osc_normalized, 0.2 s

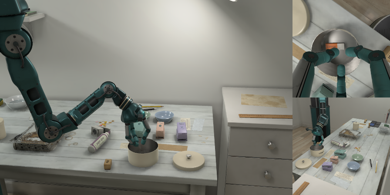R 456 -154 93, 7 -24 -97, -73 65 -22, 29, tips 0 -14 153, 16 9 150, -32 18 153. Camera -191 -1122 749, 54 76 -37, 81 -59 -3

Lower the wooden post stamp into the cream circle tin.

[-0.189, 0.079, 0.057, 0.094, 0.008, -0.185, 0.60, 0.000, 0.000, 0.000, 0.000, 0.000, 0.000, 0.000, 0.000, 0.000]
